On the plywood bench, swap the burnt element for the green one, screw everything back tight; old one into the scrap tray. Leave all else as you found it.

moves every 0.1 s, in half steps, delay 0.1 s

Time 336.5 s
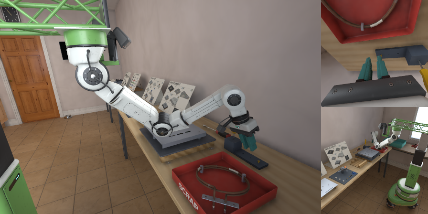C517 R588591393537593497464517592018e498574427

B517500499
B514500499
B511500500
B508500500
hold
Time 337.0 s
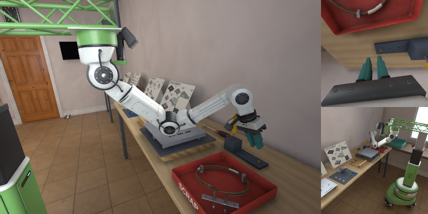C517 R596591396537593497464517592018e506574430

hold
hold
hold
R508516507502500513497
R518530514502500526500
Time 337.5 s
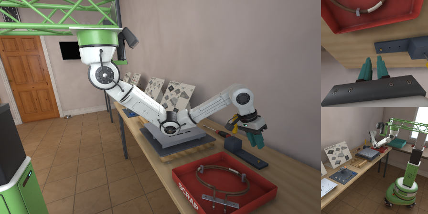C517 R596591396537593497464517592018e507574430

R522536518503500530500
R519536519503498530500
R520536517503498530500
R520536517501500528500
R513540513501500521500
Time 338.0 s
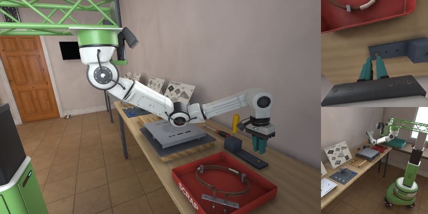C517 R602601401509600499460504592015e518562427

R508546509502500513500
R505544504
R501538503
R500526500500500500500
R500514500
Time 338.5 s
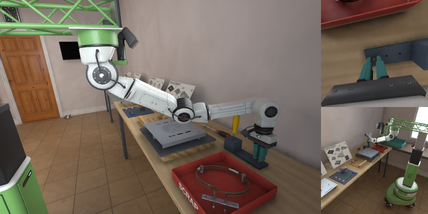C517 R603612402500600500460500592015e522557424

R500504500
hold
hold
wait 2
R501506498
R501512498500498500485
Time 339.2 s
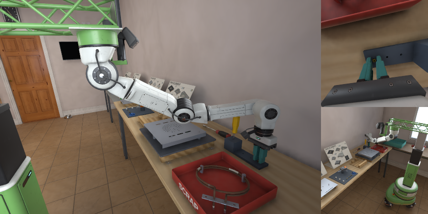C517 R604614402500600500460500592015e522557423

hold
hold
hold
hold
hold
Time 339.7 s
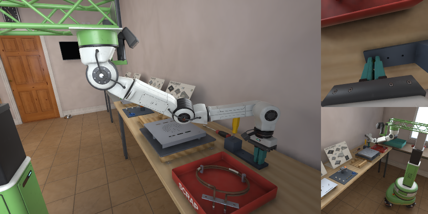C517 R604615402500600500459500591008e522557423

hold
hold
R500486500
R498468499
R487442500
R471426499
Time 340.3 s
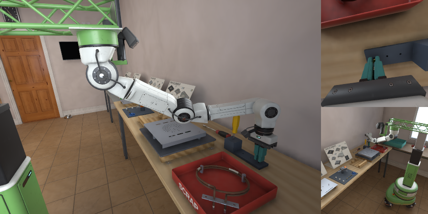C517 R603611402500600500459500591008e523557423

R443428500
R420438501e464540541
R413448501e467518567
R418454500e480486588
R417458504e481470597
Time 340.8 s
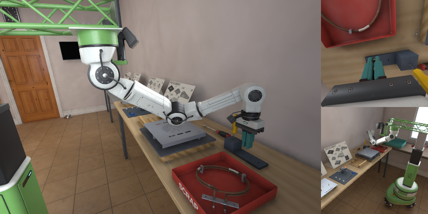C517 R586594402501600501460500591008e515563434

R411458509e477466596
R404462517e468470591
R403470527e461474586
R403478538e453474586
R407484547e445468589
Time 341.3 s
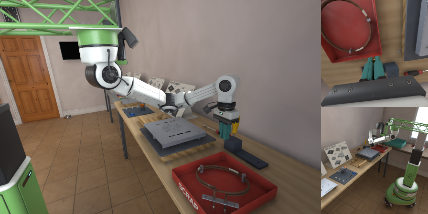C517 R562584406501600500460500591008e508556458

R406490556499500502500e436460593
R407496560e427452594
R406496562e420442591
R406496562e415430586
R406496562e409420580
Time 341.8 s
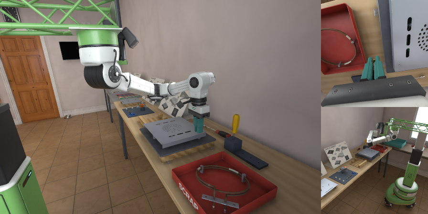C517 R537582421501600501460500592008e490545482

R406498562e398434568
R406498562e386464551
R409496561e378486538
R409496561e371492527
R408496562e364492517
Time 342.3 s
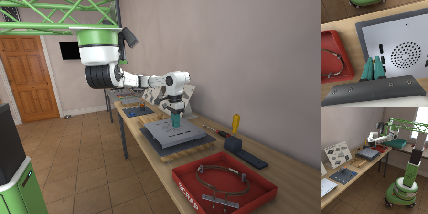C517 R512581437501600500460500592008e461532498

R406496562e357486506
R407498560e350482495
R417504553
R435516544
R457524528
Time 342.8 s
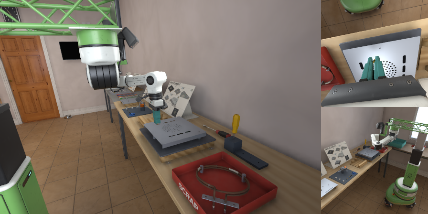C517 R489582452501600500460500591008e423529498

R481526513
R497522503
R500514500
R500506500
R500502500
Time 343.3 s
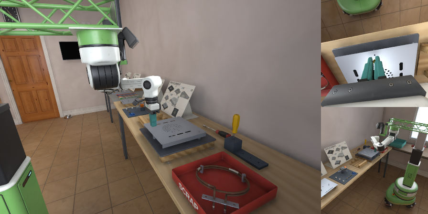C517 R485587455500600500460500591008e413531495

R501502498
hold
hold
hold
R501518503
R501536503
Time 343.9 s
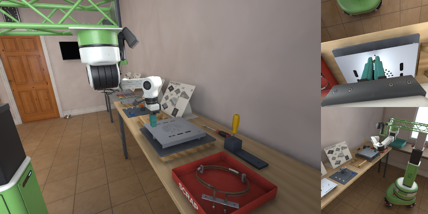C517 R485588455500600500460500591008e413533494

R501536503
R500526500
R500518500
R500512500
R500506500
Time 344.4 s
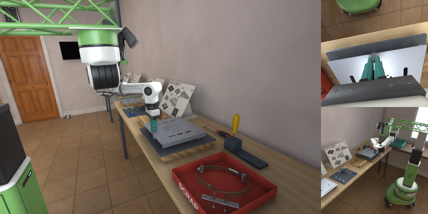C517 R485596455500600500460500591008e412536493

hold
hold
R500500500500500500510
R500500500500500500508
hold
hold
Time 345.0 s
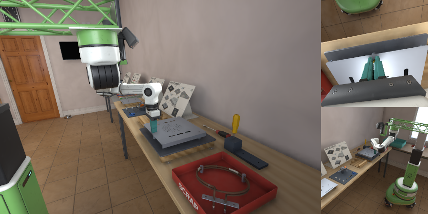C517 R485596455500600500460500591015e412537493

hold
hold
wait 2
R503464499
R509430497
R540430492
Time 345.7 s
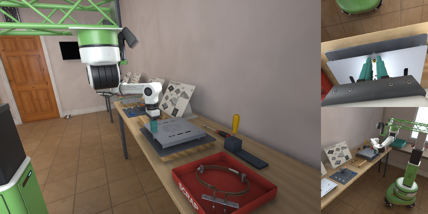C517 R486594455500600500460500591016e412535493

R574450486e605478532
R597466481e632482528
R606472478
R610474479
R610474479
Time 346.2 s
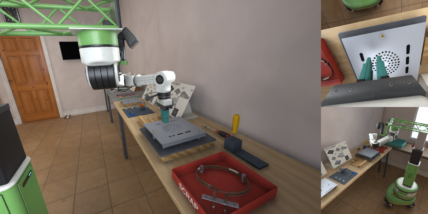C517 R505581452500600500460500591016e439530500

R610474479
R610474479e613474482
R608474479
R608474479
R610474479
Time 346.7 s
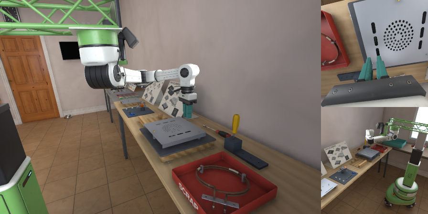C517 R537573446499600500460500591016e476524496

R610474479
R607474480e591472454
R607476480501500498532e586470450
R610478479e584476443
R610484479e582480436
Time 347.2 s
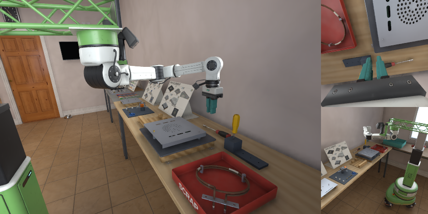C517 R563567441499600500459500591016e496518486

R606494478e577482433
R595506481e565490435
R563536489e540508456
R527566496
R506586502
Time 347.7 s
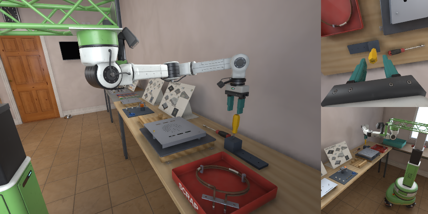C517 R589570435499600500459500591048e514518469

R501584503
R499562502
R499538502
R499518502
hold
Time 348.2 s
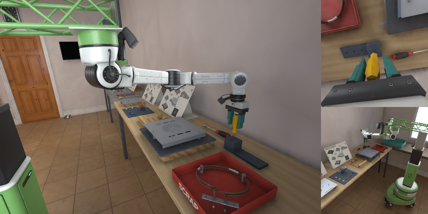C517 R589586435500600500460500591048e514525468

R498500499
R498500499
hold
hold
R501500498501500503500
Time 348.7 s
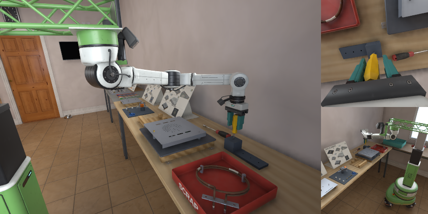C517 R589587435500600500460500591048e513526468

R501500496503500505500
hold
R501498498501500503500
hold
R501498498499500502460
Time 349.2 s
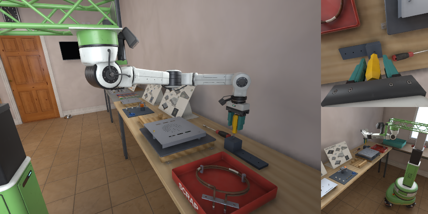C517 R590587435497600501460498591048e515526467

R500500500500500500460
R500500500500500500460
hold
R500498500500500500460
hold
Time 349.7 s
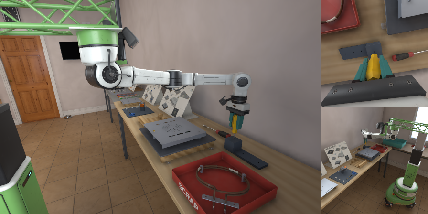C517 R590587435497600501460498591027e515526466

hold
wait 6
Re499516497
Re498534493
Re497540491
Re497536491
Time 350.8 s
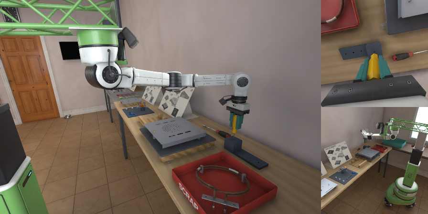C517 R590587435497600501460498591026e515529466

hold
hold
hold
R496482501499500496500
R493462502498500493500
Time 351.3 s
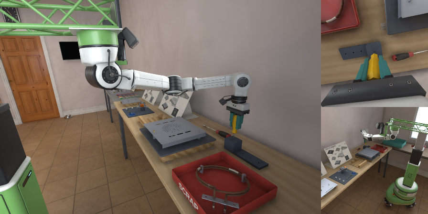C517 R590587435497600501460498591026e515534464

R496442501
R500428500
R500422500
R493424502
R461434510500498500500e477456537
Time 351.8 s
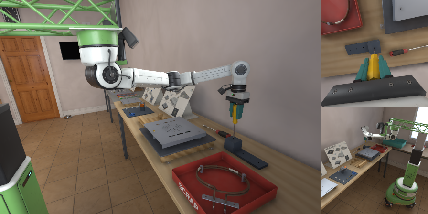C517 R589571435500600500459500591026e514527467

R424446521500494500500e445442570
R399464526498484499500e427444581
R391482523497472501500e421452575
R388490522499466502500e417474566
R386492521499466502500e413488560
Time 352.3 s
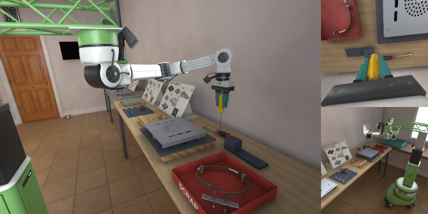C517 R567559440501600501447500585026e496514486

R386492520499466502500e416504550
R386494520499464504500e419534541
R388492520497464501500e415544535
R388494522499464502500e409536533
R388492522499464502500e407522528
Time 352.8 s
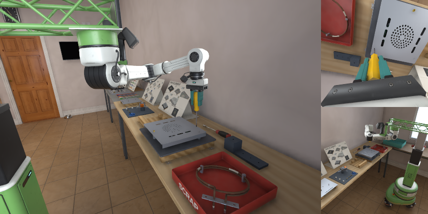C517 R540557445501600500425500566026e477518496

R388492520499466502500e404514523
R388492520499466502500e396510521
R388492520499464502500e389510516
R388492522500464500500e382504508
R388492520500464500500e374492501
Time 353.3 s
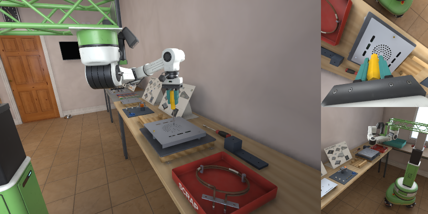C517 R510555451500600501408500539026e451522501

R395496518499466502500e376496493
R408504516499472502500e383494485
R444512509497482501500e414486487
R478518503e456486492
R496516501
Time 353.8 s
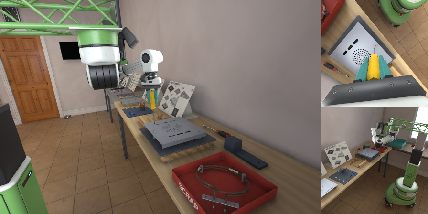C517 R486555455500600500401500514026e421520499

R500510500
R500504500
hold
hold
R500500500
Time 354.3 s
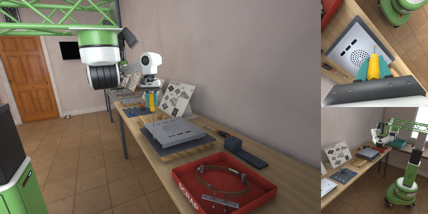C517 R485558455500600500401500513026e419520499

hold
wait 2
R500510500e499494497
R501522498e494492498
R499526497e492492498
R498524499e490494497
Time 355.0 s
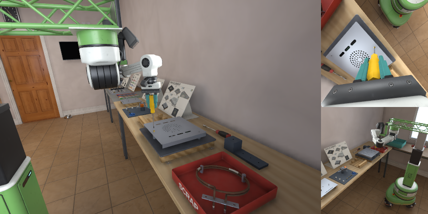C517 R486562455500600500401500513026e418520499

R500520500e492500498
R500516500502508501500
R500508500500548500500
R498502499500592500500
R500502500500614500500
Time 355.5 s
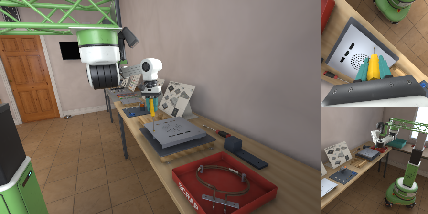C517 R485565455500600500407500536026e417520498

R500502500500620500500e498500499
R500502500500622500500
R500502500500620500500
R500502500500620500500e501500498
R500502500500620500500
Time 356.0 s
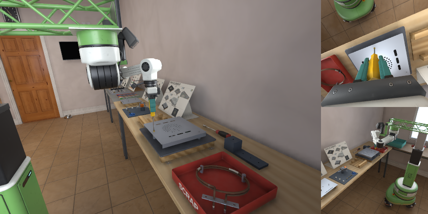C517 R485565455500600500489500599026e416520498

R500502500500620500500
R500502500500622500500e498500499
R500502500500622500500
R500502500500620500500
R500502500500620500500
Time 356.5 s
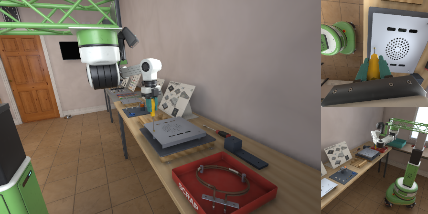C517 R485565455500600500584500554026e416520498

R500502500500620500500e500498500
R500502500500620500500
R500502500500620500500
R500502500500622500500e496500501
R500502500500622500500
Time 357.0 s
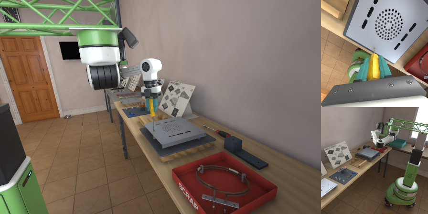C517 R485566455500600500587500450026e416520498

R500502500500620500500
R502502501500620500500
R502502501500620500500e497498501
R500502500500612500500
R500502500500572500500
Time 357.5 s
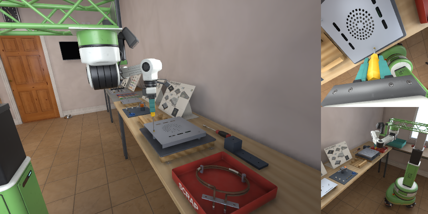C517 R485566455499600500495500400026e416520498

R500502500500528500500
hold
hold
R500494500500484500500
R500488500500464500500
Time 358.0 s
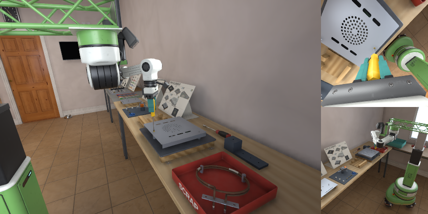C517 R485566455500600500475500403026e416520498

R500490500500430500500
R500496500500400500500e500490500
R500498500500384500500
R500498500500382500500e503510499
R500500500500382500500
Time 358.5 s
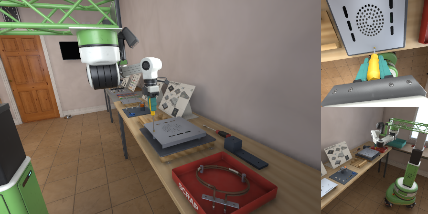C517 R485564455500600500552500415026e416518498

R498500499502382501500
R498500499502380501500
R500500500501380498500
R500498500501382498500e498496499
R499498497500382500500
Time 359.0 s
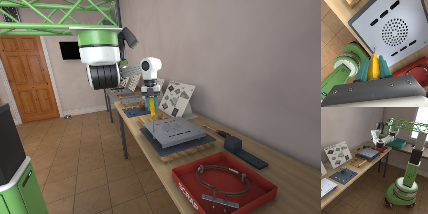C517 R485564455500600500600500507026e416521498

R499500497500382500500
R500500500500382500500e497494501
R500500500500380500500
R500500500500380500500
R501500498500382500500e499494502
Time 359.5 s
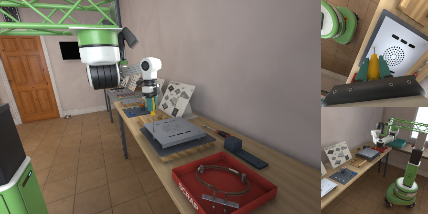C517 R485564455500600500539500592026e416519498

R501498498500382500500
R500498500500380500500
R500500500501380498500
R500500500501382498500
R500500500500382500500
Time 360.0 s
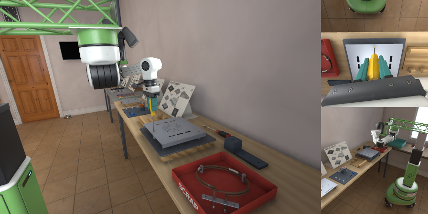C517 R485564455500600501436499577026e416519498

R500500500498380499500
R501500498500380500500
R500498500500382500500
R500500500500392500500
R500504500501436498500e494492500
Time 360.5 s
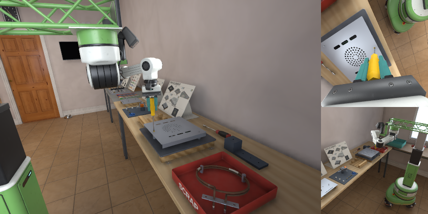C517 R485564455499600500402500479026e417520498

R500510500501492498500e494484498
R500508500500552500500e496490501
R500506500500596500500
R500502500500618500500
R500502500500622500500e498498499
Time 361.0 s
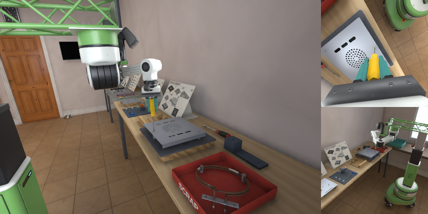C517 R485566455500600500400500508026e416518498

R500502500500622500500
R500502500500622500500
R500502500500622500500
R500502500500624500500e498500499
R500502500500624500500
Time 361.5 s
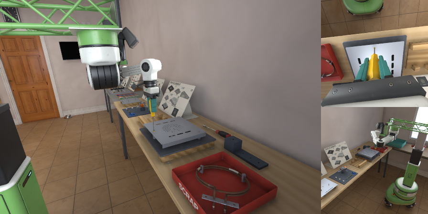C517 R485566455500600500474500597026e416518498

R498502499500622500500
R500502500500622500500e503500499
R500502500500622500500
R500502500500622500500
R500502500500622500500e500500500
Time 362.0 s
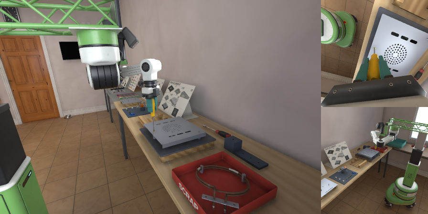C517 R485566455500600500567500574026e415518498

R500502500500624500500
R500502500500624500500
R500502500500622500500e497500501
R500502500500622500500
R500502500500622500500
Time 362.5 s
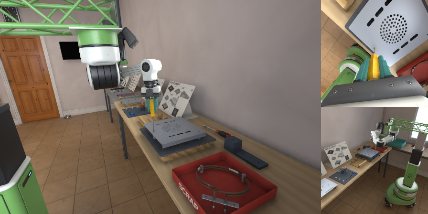C517 R485566455500600500596500472026e416518498

R500502500500622500500e500500500
R500502500500622500500
R500502500500622500500
R500502500500622500500
R500502500500614500500e500498500
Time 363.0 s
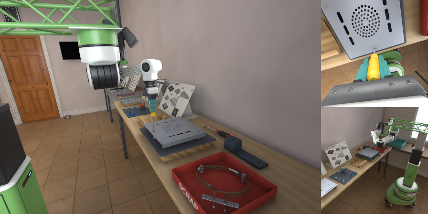C517 R485566455500600500506500400026e416519498

R500502500500574500500
hold
R500502500500506500500
hold
hold
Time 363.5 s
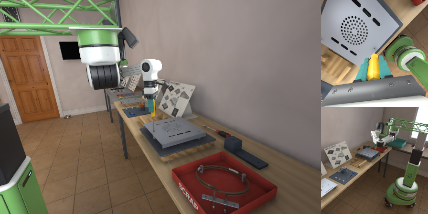C517 R485566455500600500473500404026e416518498

R500494500500484500500e507514498
R500488500500464500500
R500490500500430500500
R500496500500398500500
R500498500500384500500
